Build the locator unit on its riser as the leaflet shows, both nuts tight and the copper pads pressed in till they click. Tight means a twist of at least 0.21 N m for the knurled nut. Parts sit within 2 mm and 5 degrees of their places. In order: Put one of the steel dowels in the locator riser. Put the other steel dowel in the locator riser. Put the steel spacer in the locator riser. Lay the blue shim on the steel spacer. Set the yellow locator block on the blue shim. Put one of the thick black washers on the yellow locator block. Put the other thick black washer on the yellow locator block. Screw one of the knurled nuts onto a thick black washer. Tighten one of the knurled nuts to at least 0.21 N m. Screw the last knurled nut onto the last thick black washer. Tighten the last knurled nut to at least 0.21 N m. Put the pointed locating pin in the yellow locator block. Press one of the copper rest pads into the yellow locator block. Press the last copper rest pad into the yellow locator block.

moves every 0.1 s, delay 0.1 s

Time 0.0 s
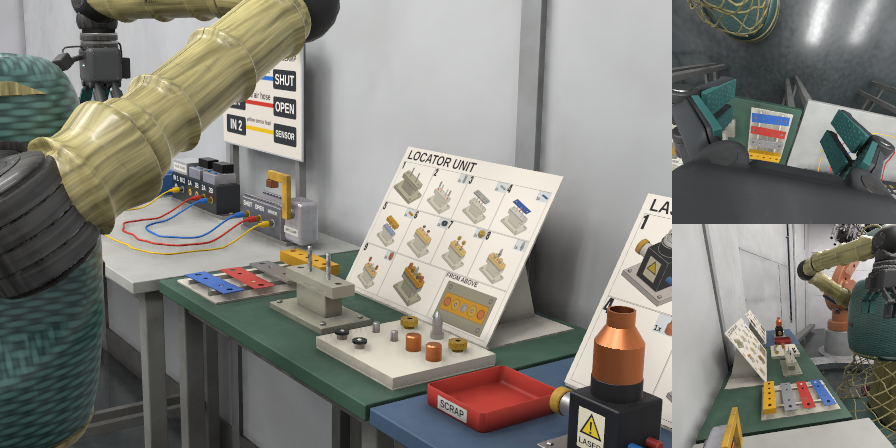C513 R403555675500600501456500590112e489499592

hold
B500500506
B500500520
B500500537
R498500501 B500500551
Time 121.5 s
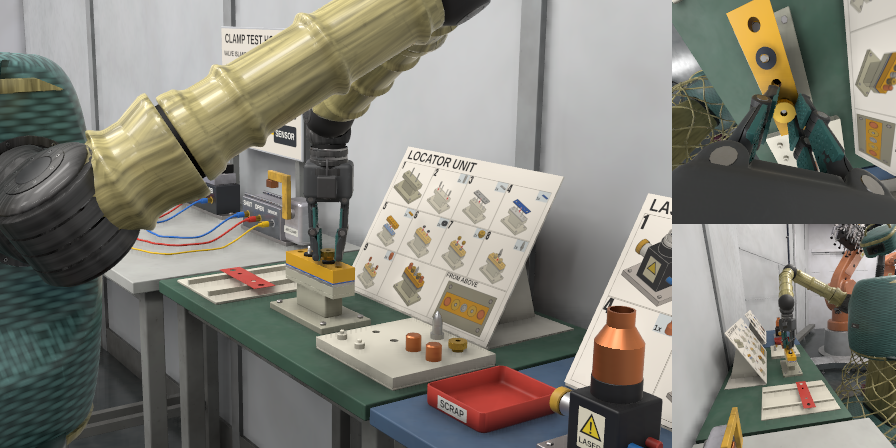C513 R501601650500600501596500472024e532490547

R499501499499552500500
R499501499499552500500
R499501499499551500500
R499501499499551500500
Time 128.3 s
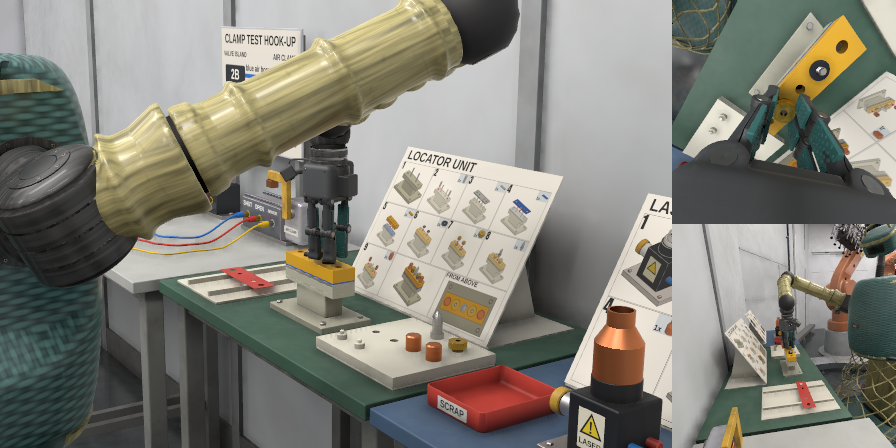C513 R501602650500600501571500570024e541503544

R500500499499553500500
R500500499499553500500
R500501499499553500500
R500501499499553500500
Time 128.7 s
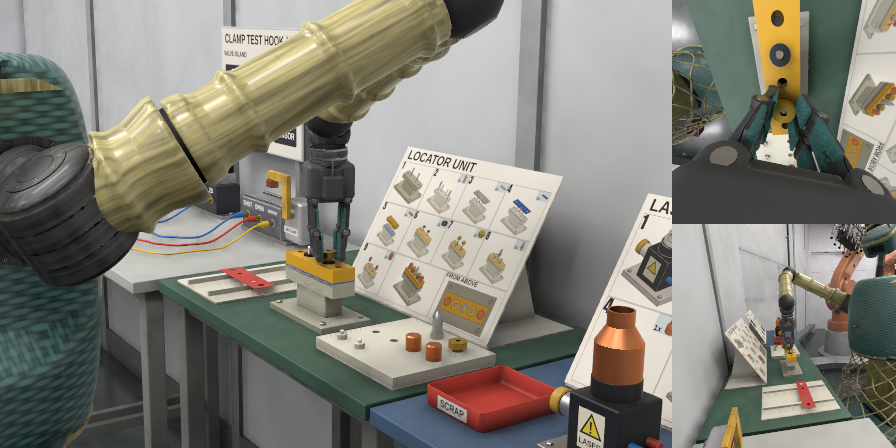C513 R501602650500600501600500497024e536494545

R500501499499553500500
R499501499499553500500
R499501499499553500500
R499501499499553500500
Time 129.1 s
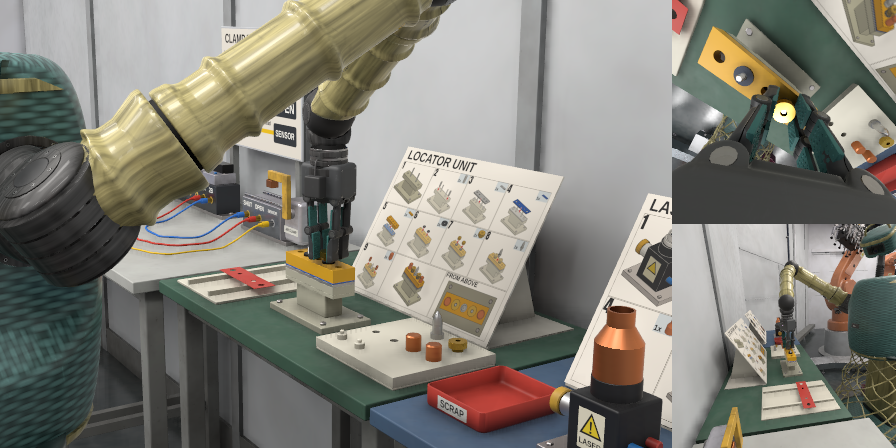C513 R501602650500600501567501425024e528485548

R499501499499553500500
R499501499499553500500
R499501499499553500500
R499501500498553500500
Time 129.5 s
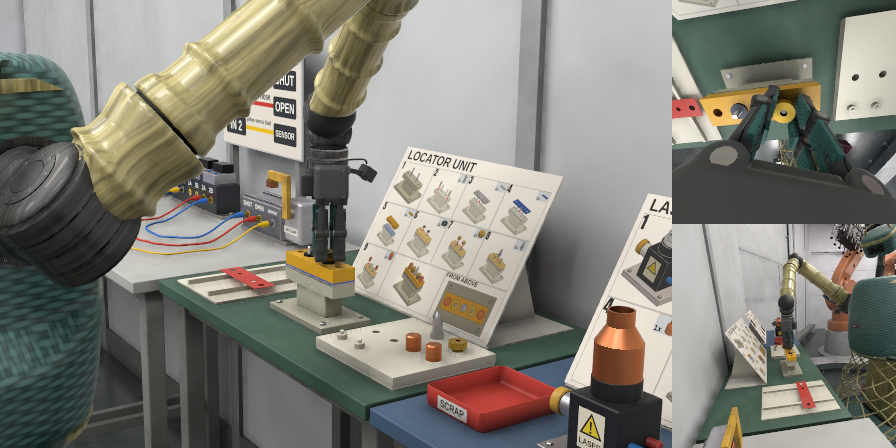C513 R502602650500600501492501400024e518474552

R499501500498553500500
R499501500498553500500
R499501500499554499500
R499502500499552499500
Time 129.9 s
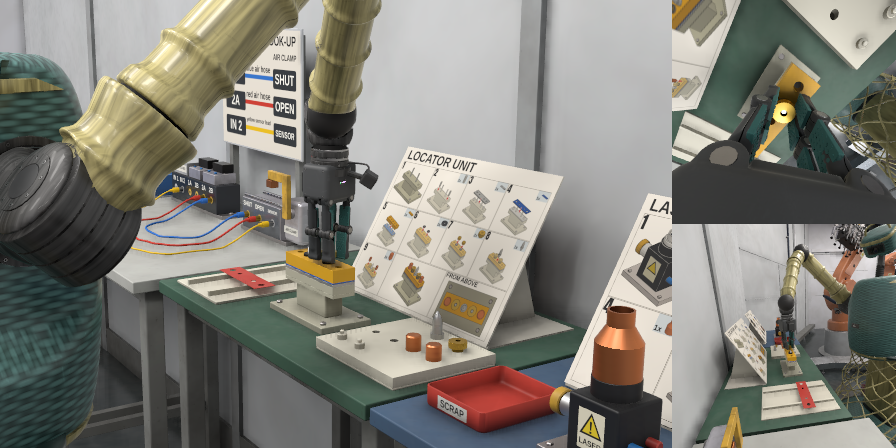C513 R501602650500600501422500438024e504464559

R499502500499546500500
R499502500499538500500e467487517
R499502500498534500500e459486522
R499502500498524500500e462488521
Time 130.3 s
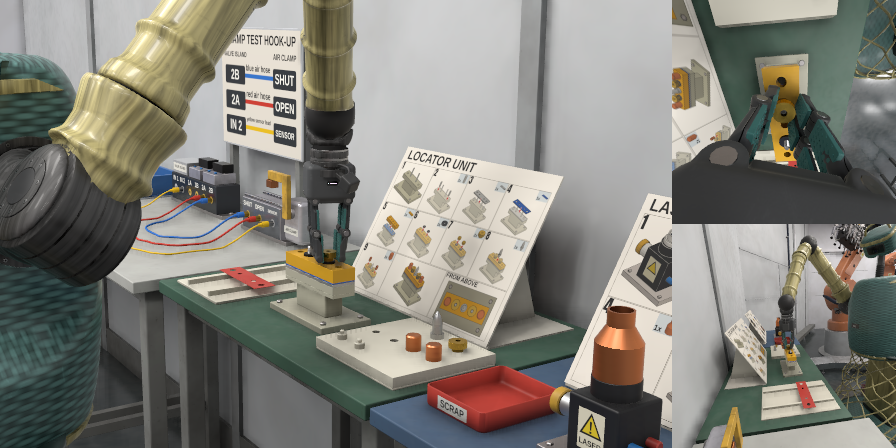C513 R501601650499600501400499495024e489458566

R499502500499510500500
hold
hold
R500502500499500500511
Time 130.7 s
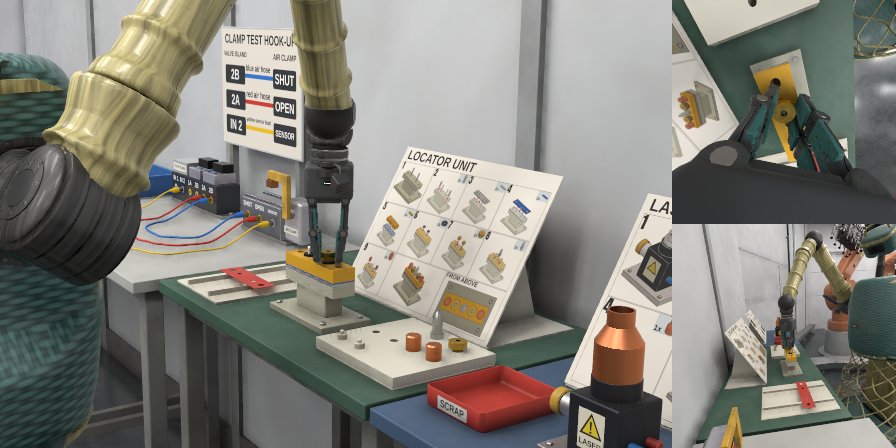C513 R501601650499600500400499505024e484456569

hold
hold
hold
R499499500500494500500
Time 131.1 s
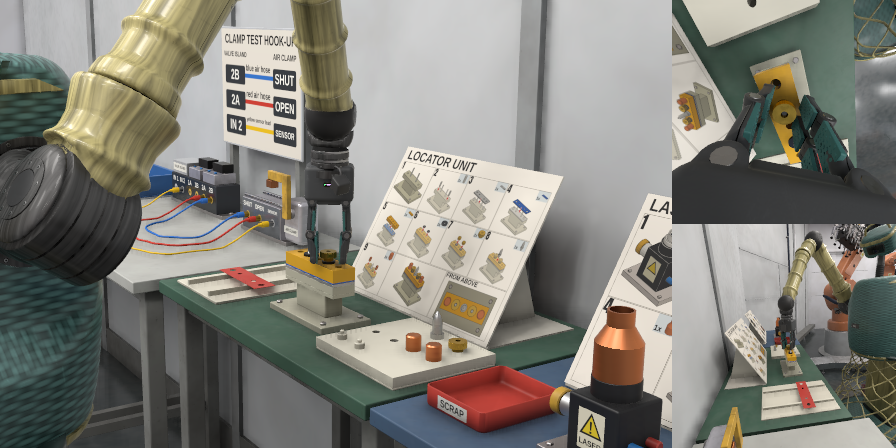C513 R501602649499600500400499505035e484456570

R499499500500475500500
R500500500500456500500
R501500500501448500500
R500500500501447500500
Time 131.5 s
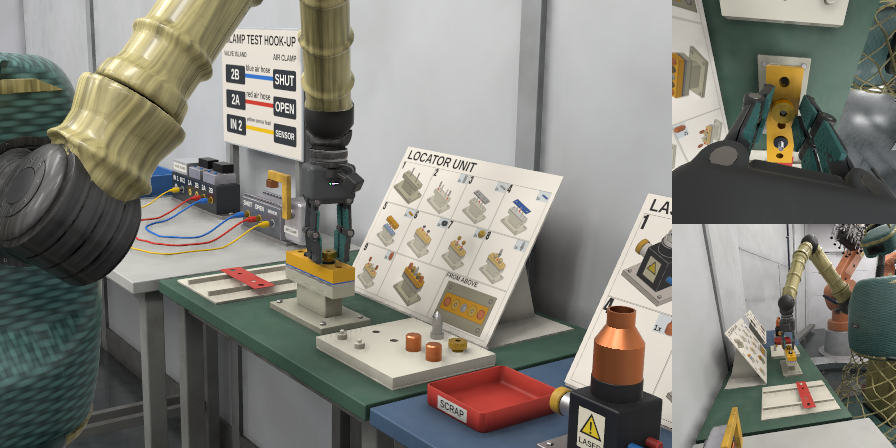C513 R501602649500600500413500451035e496460563

R499500500500448500500e535518484
R499500500500448500500
R500500500500448501500
R500500500500448501500
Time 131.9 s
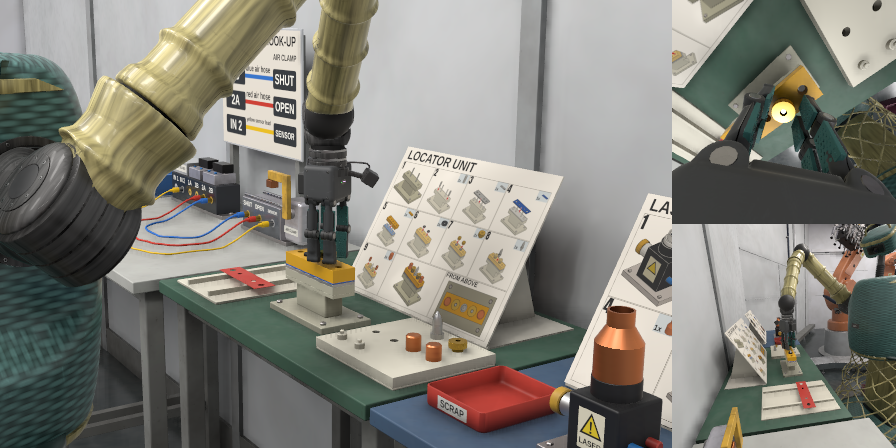C513 R501602649500600499475499403035e512470556

R500500500501448500500e529523487
R500500501501448500500
R499499500500447500500
R500500500500448501500
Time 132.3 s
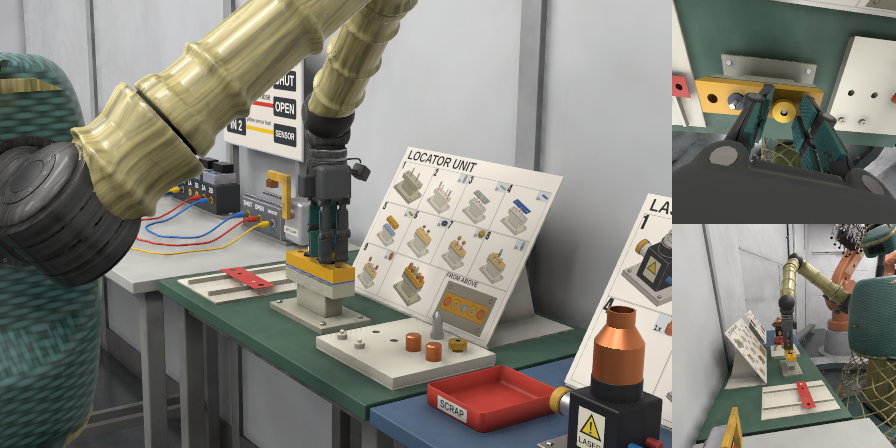C513 R501602650501600500553500415035e524480550

R500501500500448501500
R500500500500448500500
R499500500500448500500e515520494
R499500500500448500500
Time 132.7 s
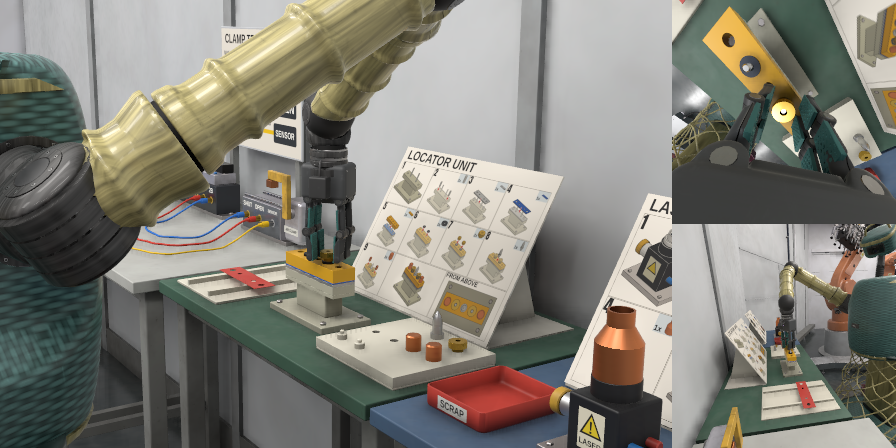C513 R501602649500600500598500478035e533490547

R500500500500447500500
R500500500500447500500
R500500500500448501500
R499500501500448501500
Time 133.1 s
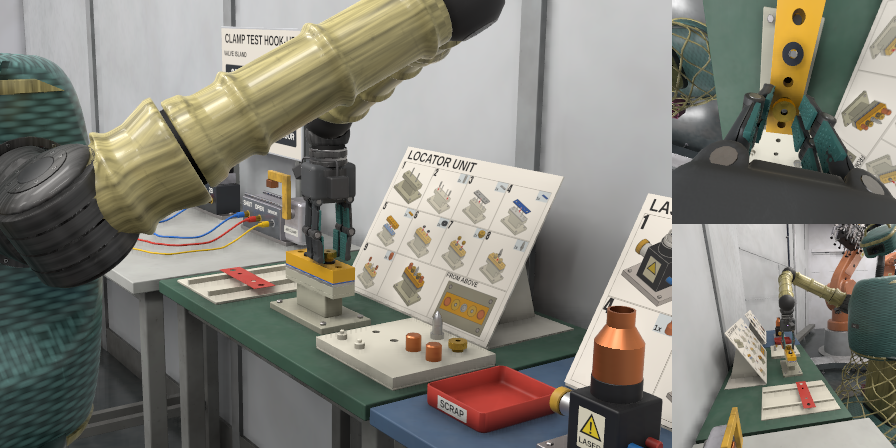C513 R501602649500600500583500555035e539500544

R500500501500447500500
R500500500500448500500
R500500500501448501500
R499500500500447501500
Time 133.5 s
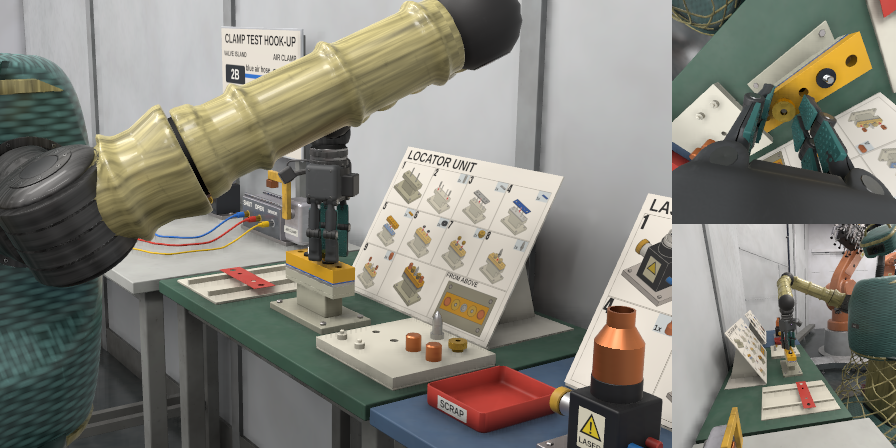C513 R501602650500600500518500598035e543508543

R500500500500448500500
R500500500500448500500
R499500500500448500500
R500500500501453500500
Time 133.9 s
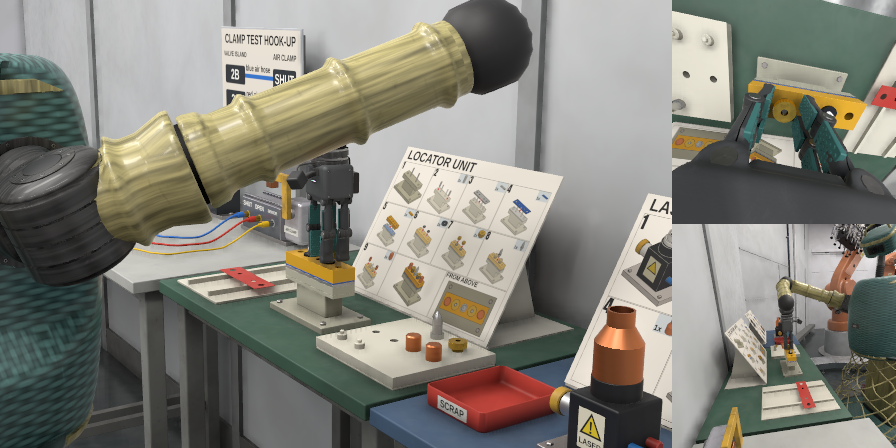C513 R501602649500600500442500581035e546515542

R499500500500472500500
R499500500500490500500
hold
hold
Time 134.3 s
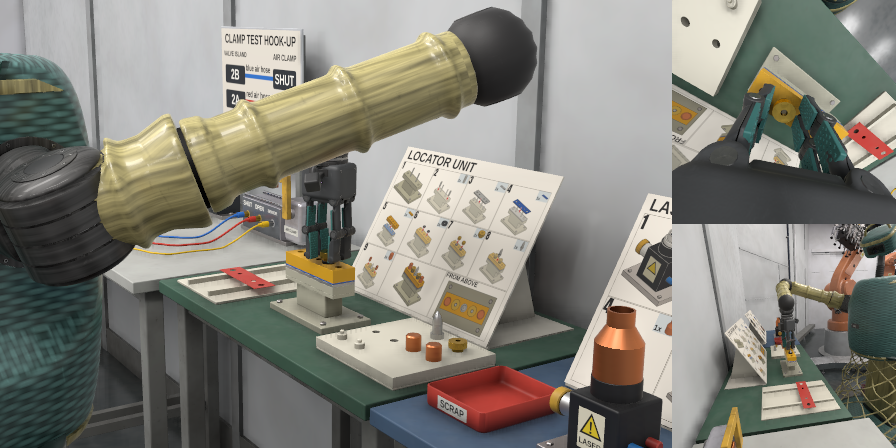C513 R501602650499600500423499564035e547517542

R500500500500500500479
hold
hold
hold
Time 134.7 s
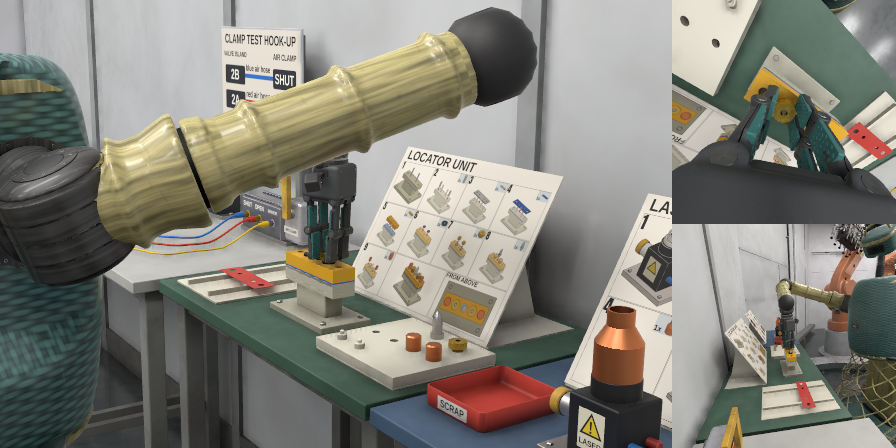C513 R501602650499600500423499564024e547517542

R500500500500504500500
R500500500500522500500
R500500500499541500500
R500500500499550500500
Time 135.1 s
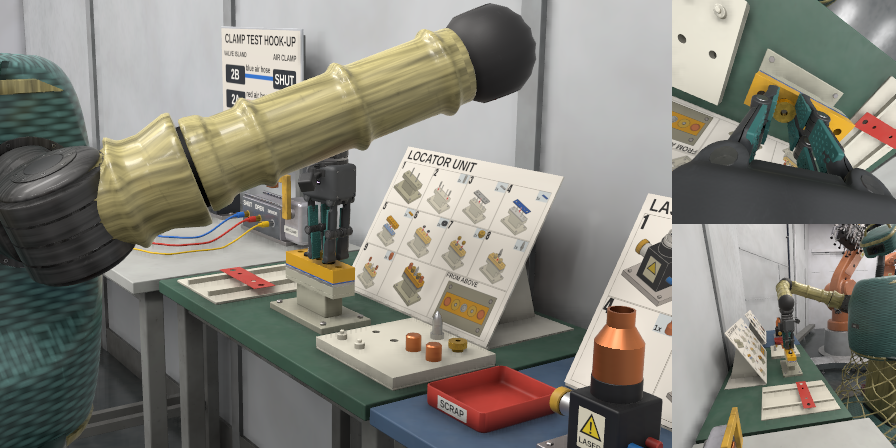C513 R501602650499600500447499585024e546514542

R500500500499551499500
R500500500499551499500
R500500500499552500500
R500500500499551500500
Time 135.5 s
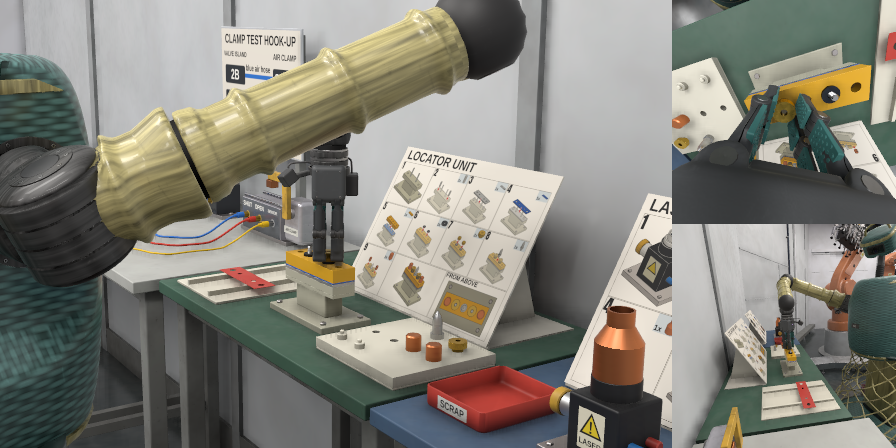C513 R501602650500600501523499597024e543507543

R500500500499551500500
R500500500499551500500
R500500500499551500500
R500500500499551500500
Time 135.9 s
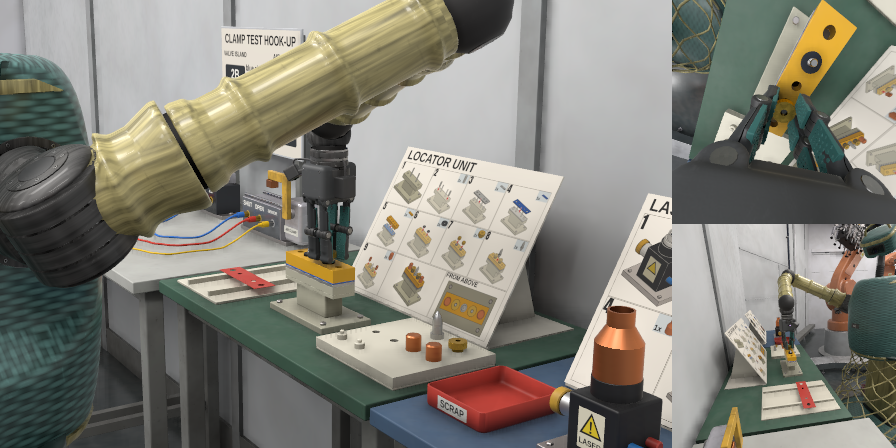C513 R501602650500600501585500553024e538499544

R500500500499552500500e489483505
R500500500499551500500
R500500500499551500500
R500500500499551500500
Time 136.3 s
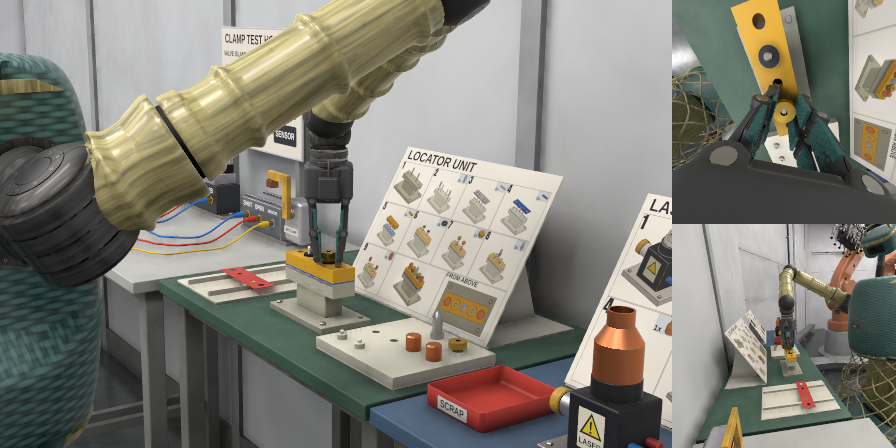C513 R501602650500600501597500478024e533491546

R500500500499551500500
R500500500499551499500
R500501500499551499500
R500501500499551499500
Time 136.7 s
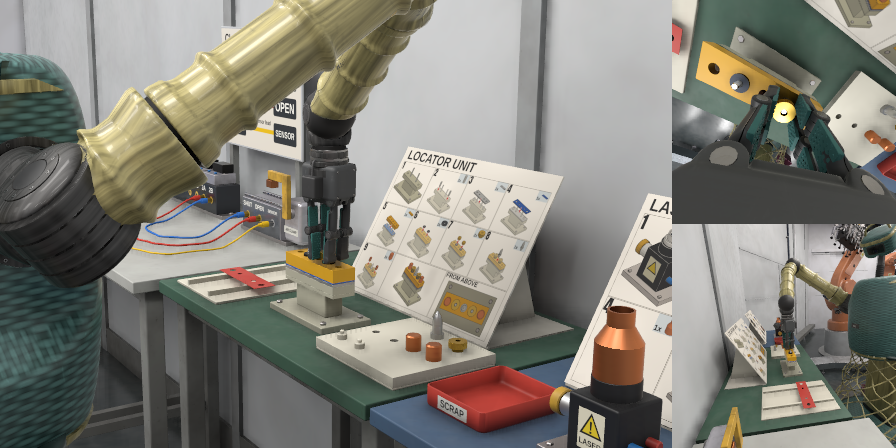C513 R501602650500600501554501416024e525481550

R500501500499551499500
R500501500499551500500
R499501500499551500500
R499501500499552499500
